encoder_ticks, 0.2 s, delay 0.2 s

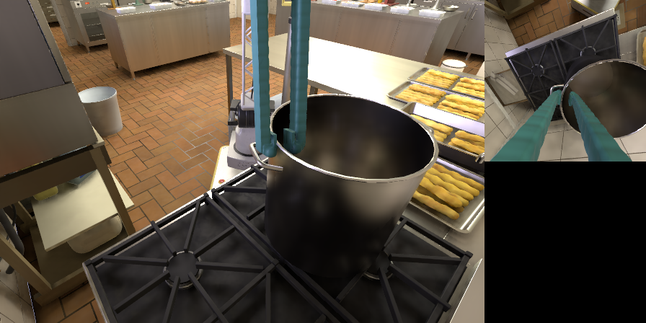R joints -6 17 62 2 82 -15, 938 99 300, 33 7 -94, -34 94 -5, 26. Torso joints 153. Camera 1361 61 589, -78 -7 -63, -8 100 -1
1985,2242,2750,2072,2978,1877,26,153

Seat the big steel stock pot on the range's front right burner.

1971,2316,2702,2043,3057,1893,26,153
